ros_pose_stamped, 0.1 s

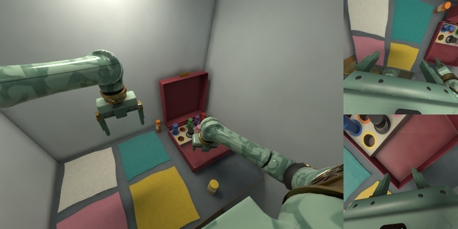R 395 -337 120, 21 -9 -97, -46 -89 -2, 59. L 474 -27 355, 0 0 -100, 0 -100 0, 110. Camera 109 -36 698, 68 -32 -66, -43 -90 0
right_pose: {position: {x: 0.3951, y: -0.3369, z: 0.1204}, orientation: {x: 0.964, y: -0.238, z: 0.115, w: 0.016}}
right_gripper: {position: 0.0589}
left_pose: {position: {x: 0.4743, y: -0.0270, z: 0.3547}, orientation: {x: -1.000, y: 0.000, z: 0.001, w: 0.000}}
left_gripper: {position: 0.1100}

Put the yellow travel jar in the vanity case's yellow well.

right_pose: {position: {x: 0.3473, y: -0.3225, z: 0.1195}, orientation: {x: 0.949, y: -0.297, z: 0.101, w: 0.021}}
right_gripper: {position: 0.0629}
left_pose: {position: {x: 0.4744, y: -0.0271, z: 0.3548}, orientation: {x: -1.000, y: 0.000, z: 0.000, w: 0.000}}
